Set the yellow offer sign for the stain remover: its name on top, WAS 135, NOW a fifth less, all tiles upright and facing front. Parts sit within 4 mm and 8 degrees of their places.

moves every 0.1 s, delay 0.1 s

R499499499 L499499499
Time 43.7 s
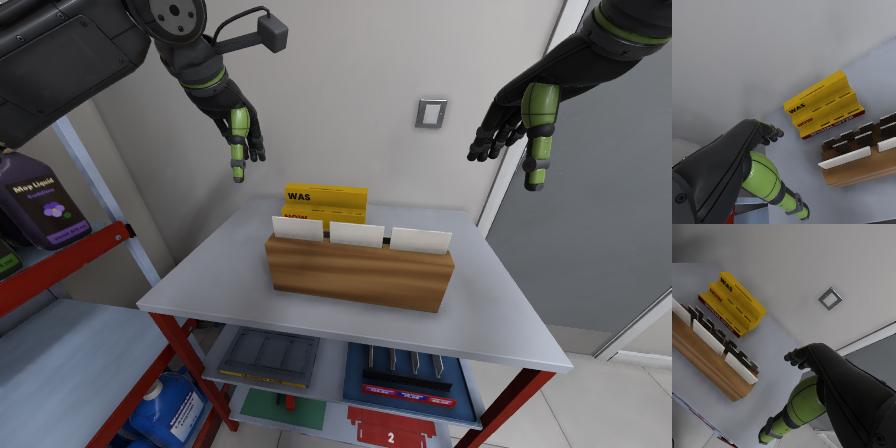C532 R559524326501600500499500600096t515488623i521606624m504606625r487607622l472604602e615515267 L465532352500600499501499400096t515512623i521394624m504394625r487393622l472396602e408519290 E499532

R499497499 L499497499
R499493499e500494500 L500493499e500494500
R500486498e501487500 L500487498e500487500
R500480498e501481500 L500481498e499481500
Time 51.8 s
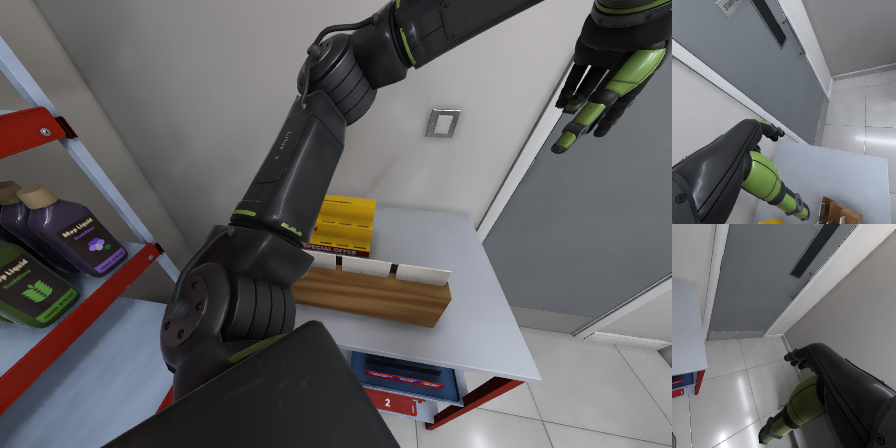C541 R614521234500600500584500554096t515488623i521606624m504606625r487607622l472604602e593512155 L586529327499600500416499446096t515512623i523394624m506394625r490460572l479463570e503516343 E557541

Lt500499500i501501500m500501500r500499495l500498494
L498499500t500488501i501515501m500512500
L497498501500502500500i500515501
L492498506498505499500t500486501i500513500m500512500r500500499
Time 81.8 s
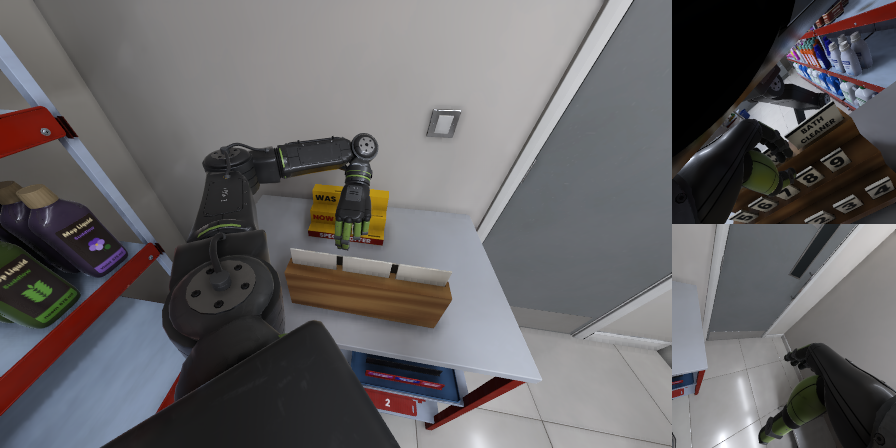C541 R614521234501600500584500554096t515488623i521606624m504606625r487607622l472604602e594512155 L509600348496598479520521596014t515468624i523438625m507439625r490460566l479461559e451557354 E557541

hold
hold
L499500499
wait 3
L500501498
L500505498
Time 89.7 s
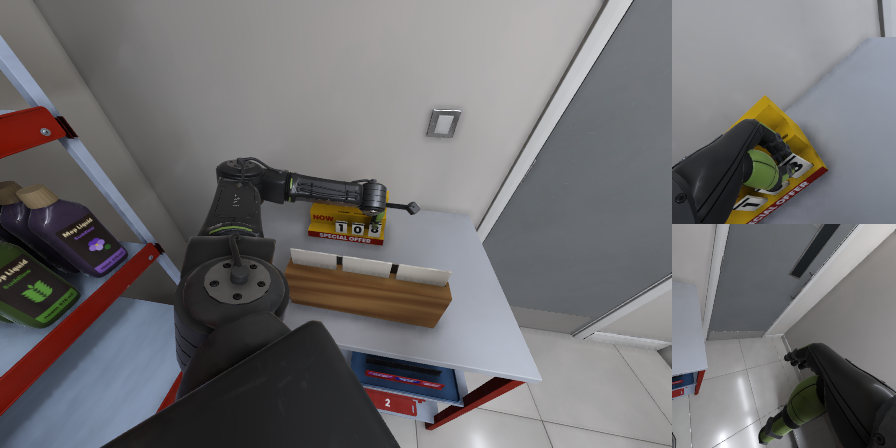C541 R614521234501600500584500554096t515488623i521606624m504606625r487607622l472604602e594512155 L537626391501600510472509404000t516461624i523445625m506448625r490457556l478458551e453564354 E557541

hold
L499503498502500500500
L499507498504500500500t500494498i500502499
L500507498504500499500t500498500i500501500m500501500
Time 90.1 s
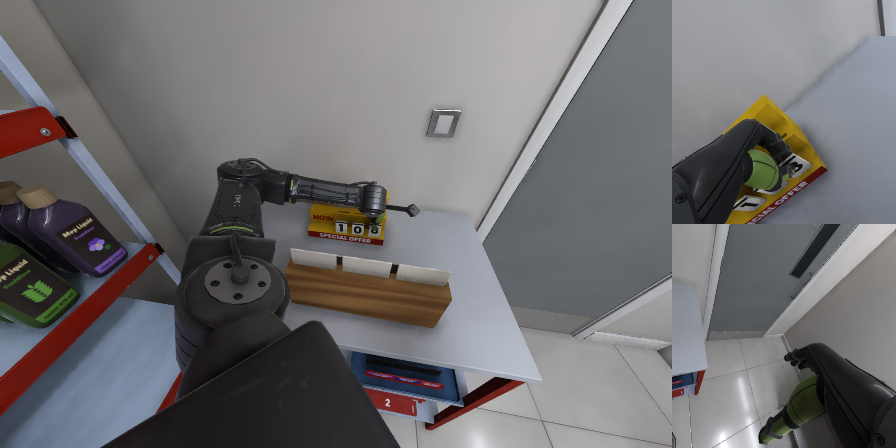C541 R614521234501600500584500554096t515488623i521606624m504606625r487607622l472604602e594512155 L537627391501599511472511405000t516461624i523445625m506448625r490457556l478458551e453564354 E557541

L500503498503500499500t500501500i500499500m500499500
L499501499t500503500i500497500m500497500
Li500496500m500497500
hold
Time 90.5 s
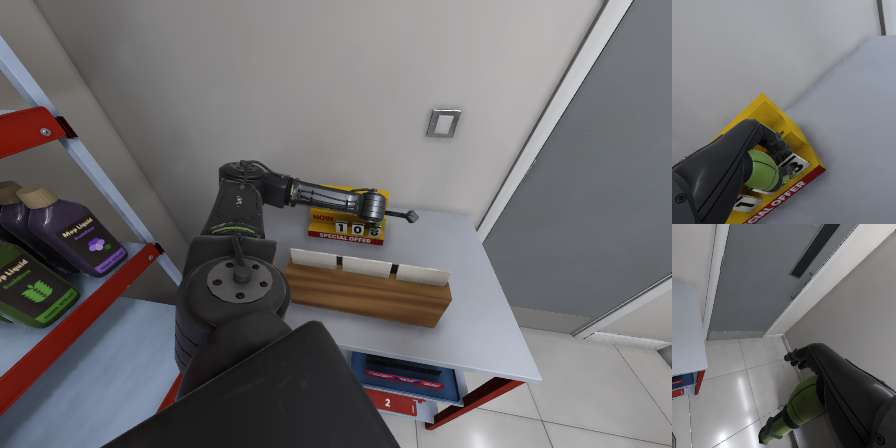C541 R614521234501600500584500554096t515488623i521606624m504606625r487607622l472604602e594512155 L537629391501599515472514405005t516464625i523443625m506445625r490457556l478458551e454565354 E557541

Li500499500m500496500r500502503l500501503
Lr500503504
L500497499r500502506l501502506
L500492499
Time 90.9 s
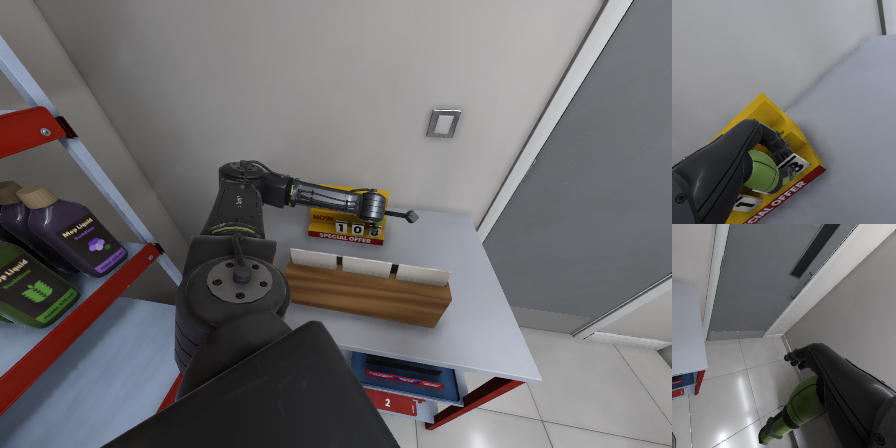C541 R614521234501600500584500554096t515488623i521606624m504606625r487607622l472604602e594512155 L537629391501599515472514405008t516465625i523441625m506442625r490460560l478460555e454565354 E557541

L499486498t499503500i500497500m500497500r500500504l500501504
L499477498500501500500l500500502
L500469498501503500500r500500502l500500502
L500469496501508500500r500500502
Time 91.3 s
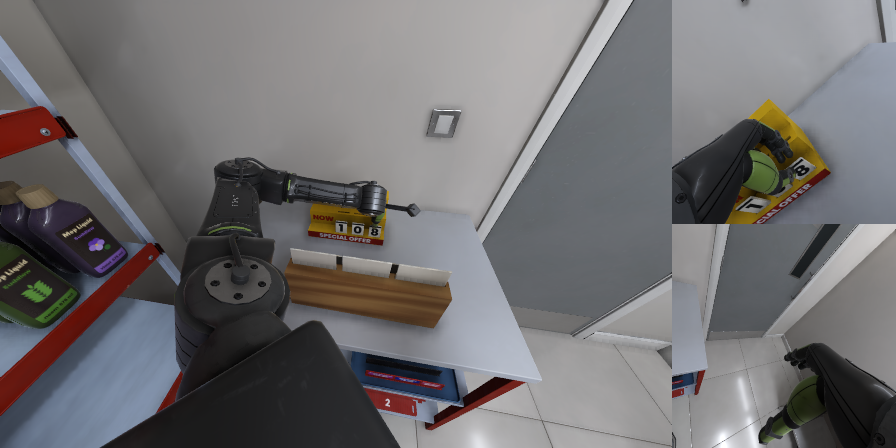C542 R614521234501600500584500554096t515488623i521606624m504606625r487607622l472604602e594512155 L537620391502599515471515406014t515468625i523439625m506439625r490460564l479461559e452563354 E557541

L500476493500515500500
L501485491500524499500
L502494488500531499500
L503498485500536500500
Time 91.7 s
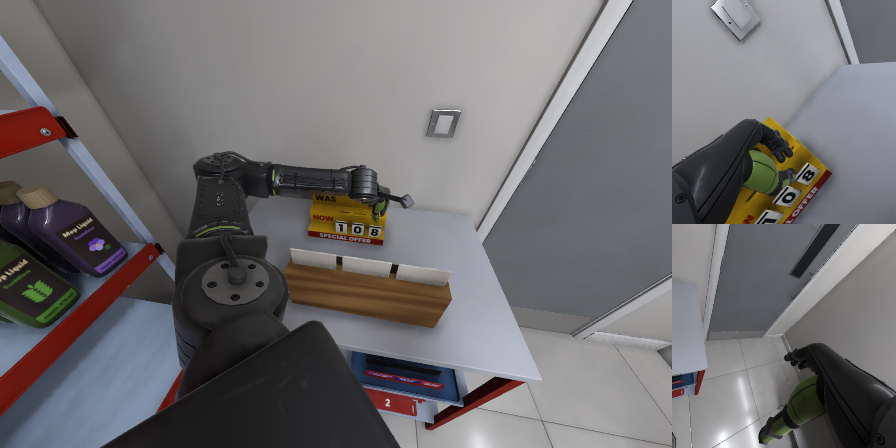C541 R614521234501600500584500554096t515488623i521606624m504606625r487607622l472604602e594512155 L538613388507599514441515420014t515468624i523439625m506439625r490460566l479461559e443559351 E557541

L504499483500539499500
L504499484500537498500
L503499484500533498500
L503499484500531499500
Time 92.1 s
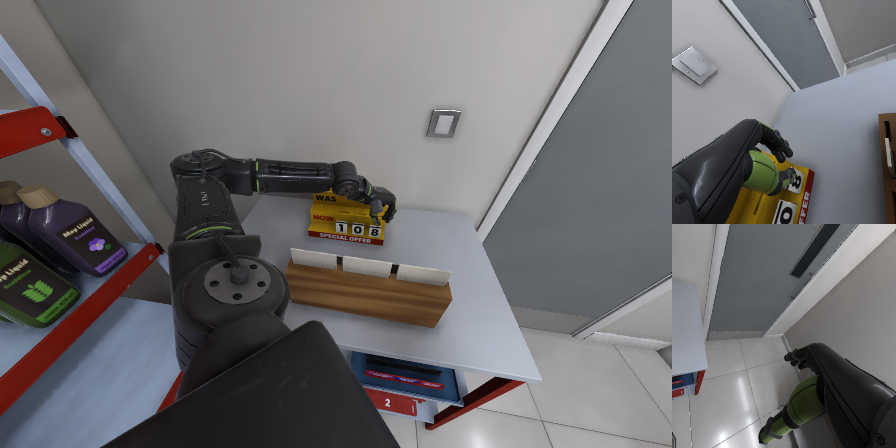C541 R614521234501600500584500554096t515488623i521606624m504606625r487607622l472604602e594512155 L540613380514599508409516462014t515468624i523439625m506439625r490460566l479461559e438557348 E557541

L504499484500532499500
L505499483500532499500
L505498483500533499500
L506498480500538499500
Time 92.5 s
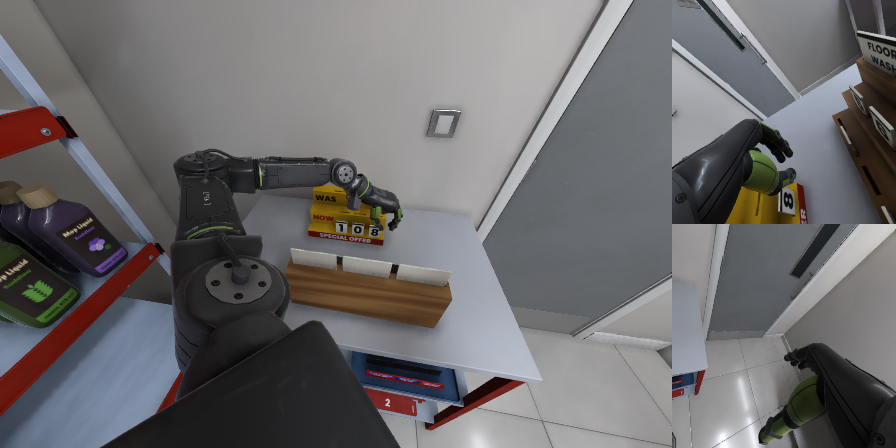C541 R614521234501600500584500554096t515488623i521606624m504606625r487607622l472604602e594512155 L541613374517599500402517508014t515468624i523439625m506439625r490460566l479461559e441558350 E557541

L507498477500543499500
L507499476499546499500e538511515
L508498476499547499500e546510515
L508498476499547499500e551509513
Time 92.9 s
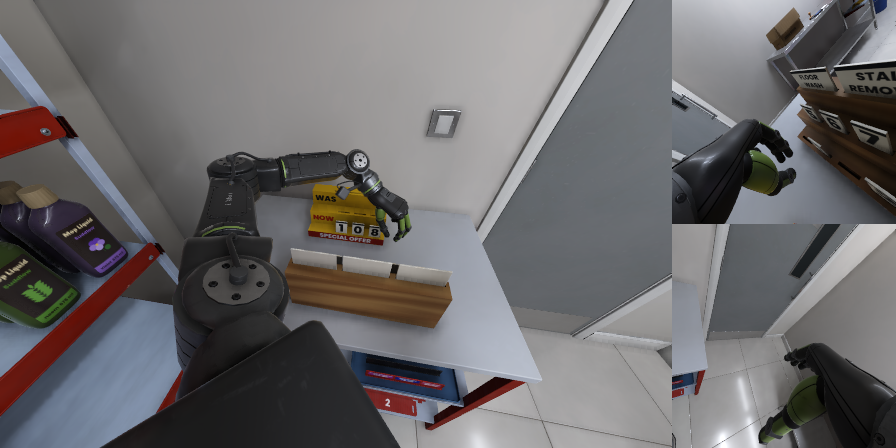C541 R614521234501600500584500554096t515488623i521606624m504606625r487607622l472604602e594512155 L544613365515598489422519560014t515468624i523439625m506439625r490460566l479461559e451562354 E557541

L507499477500547500500
L506499480500545501500
L506499482500543501500
L505499485500537501500
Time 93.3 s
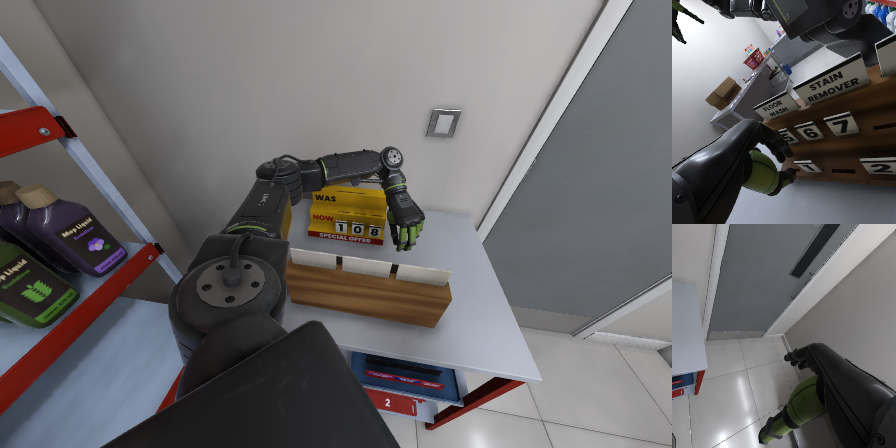C542 R614520234501600500584500554096t515488623i521606624m504606625r487607622l472604602e594512155 L547613355504598479485521597014t515468624i523439625m506439625r490460566l479461559e478566358 E557541

L503500489500530501500
L501500493500520501500e525498497
L500501495500512501500
L500501497500506501500
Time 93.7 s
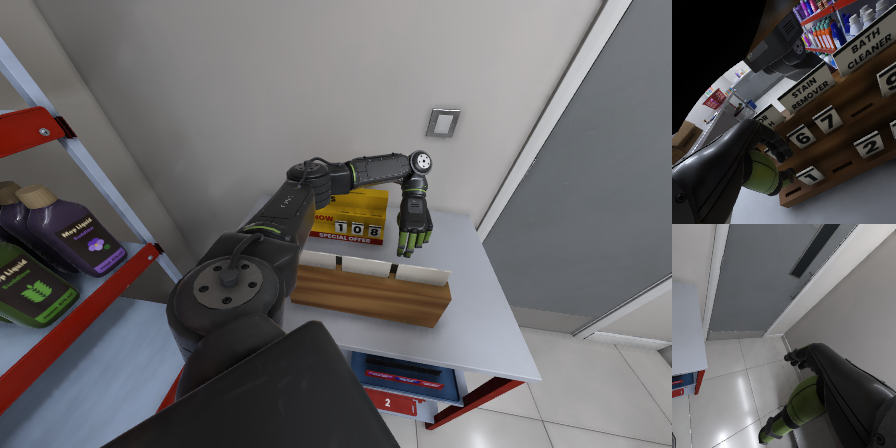C541 R613521234501600500584500554096t515488623i521606624m504606625r487607622l472604602e593512155 L548613351496598479517522596014t515468624i523439625m506439625r490460566l479461559e489566357 E557541

L500501499
L499500499501500500500
L499500499
hold
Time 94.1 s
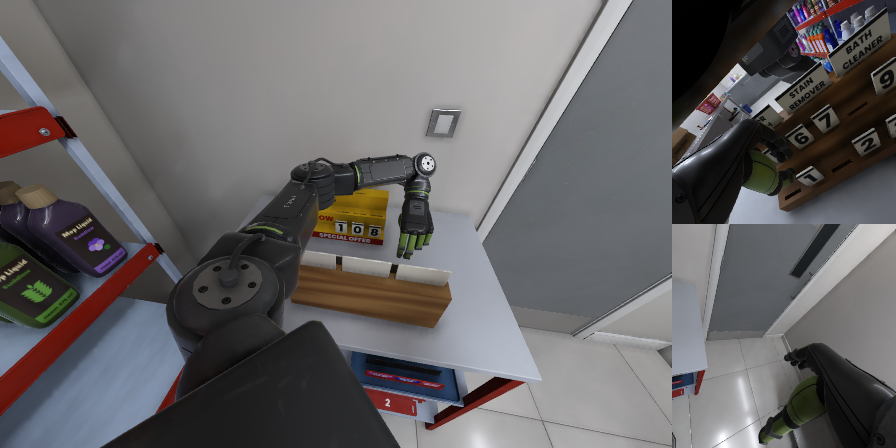C542 R614520234501600500584500554096t515488623i521606624m504606625r487607622l472604602e594512155 L548614351495598479519521596014t515468624i523439625m506439625r490460566l479461559e490566356 E557541

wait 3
L499502499
L499506498
L499513497500501500500
L499519496
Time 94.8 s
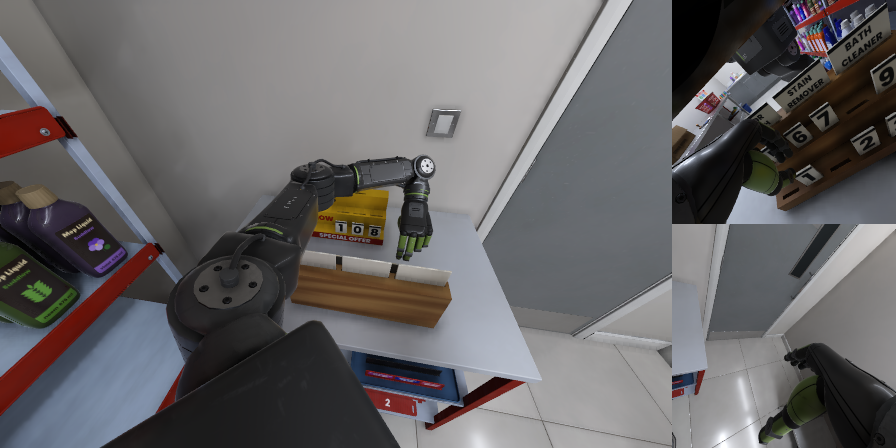C541 R614520234501600500584500554096t515488623i521606624m504606625r487607622l472604602e594512155 L548617351495598479519521596014t515468624i523439625m506439625r490460566l479461559e490568356 E557541

L499521497
L499521499
L499517499
L499512499t500494500i500504500m500505500
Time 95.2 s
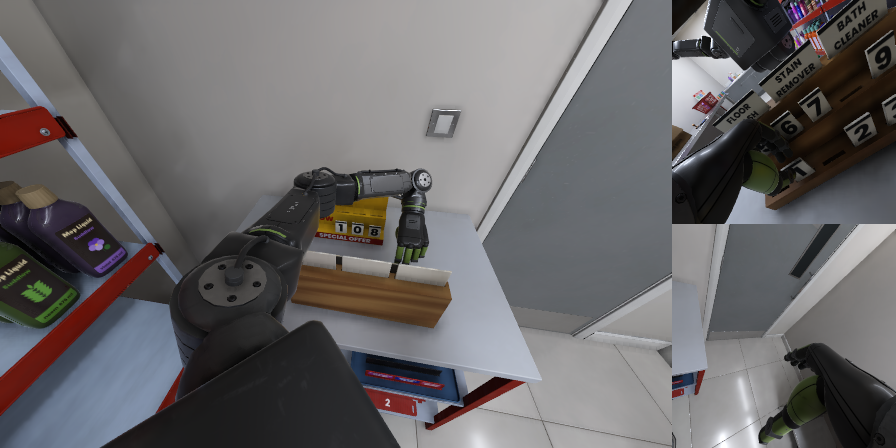C542 R614520234501600500584500554096t515488623i521606624m504606625r487607622l472604602e594512155 L547626350495598479520521596014t515468624i523439625m506439625r490460566l479461559e491572355 E557541

L500506499
L500503499t500494500i500504500m500505500
Lt500495500i500504500m500505500
Lt500495500i500504500m500505500
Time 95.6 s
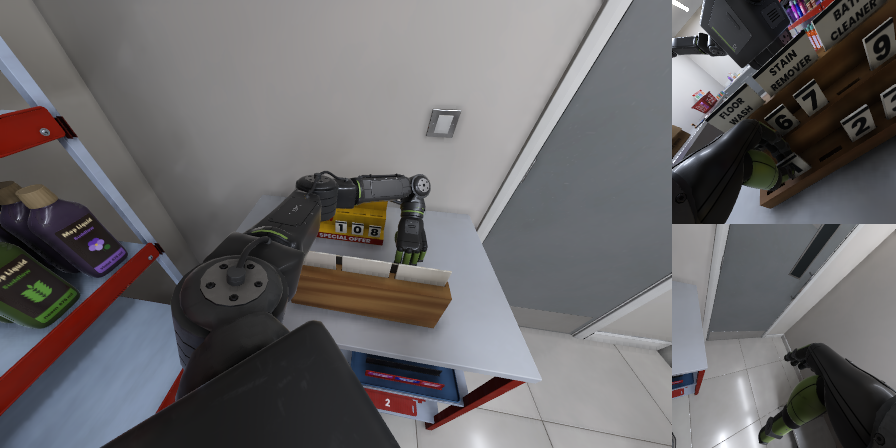C541 R614520234501600500584500554096t515488623i521606624m504606625r487607622l472604602e594512155 L548629350495598479520521596003t515462625i523443625m506444625r490460566l479461559e492573355 E557541

Lt500500499i500504500m500500499
Lt500496499i500501500m500502499
Lt501491497i499502499m499504498r500500499l500500499
Lt501488496i499502498m499506498r500500497l501500497
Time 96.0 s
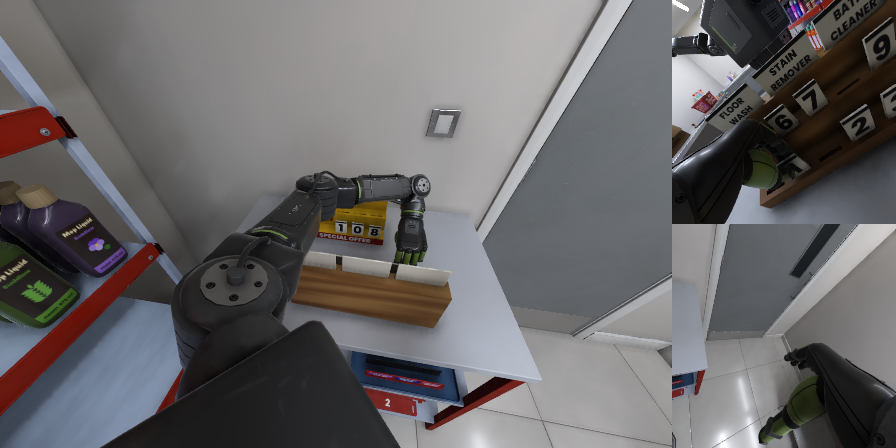C541 R614520234501600500584500554096t515488623i521606624m504606625r487607622l472604602e594512155 L548629350495598479520521596001t515461625i524445626m507445626r490460566l479461559e492573355 E557541

Li499503499
L499499499t501490497i499504499r500500497
Lr500500497l500500498
Ll500500498
Lr500500497l500500498
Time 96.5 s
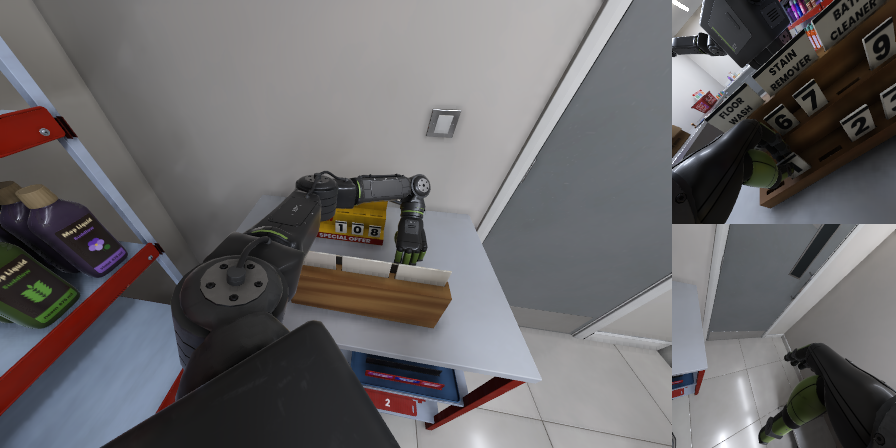C541 R614520234501600500584500554096t515488623i521606624m504606625r487607622l472604602e594512155 L548629350495598479520521596000t515460625i523444626m506445626r490460561l479460555e492573355 E557541

Li500504498r500500497l500499498
L499496499
L499490499r500499498l500499498
L499478499e497489502
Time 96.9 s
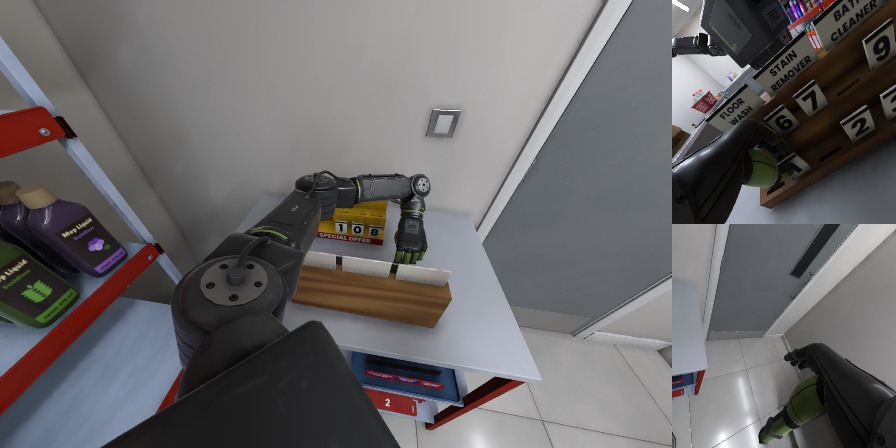C542 R614520234501600500584500554096t515488623i521606624m504606625r487607622l472604602e593512155 L547628350495598479520521596000t515460625i524445625m506445626r491460558l479460553e491573355 E557541

L499463499500498500500e495483504
L498455500500494500500r499499499l500499499e491481505
L497454501500489500500
L494462504500481500500
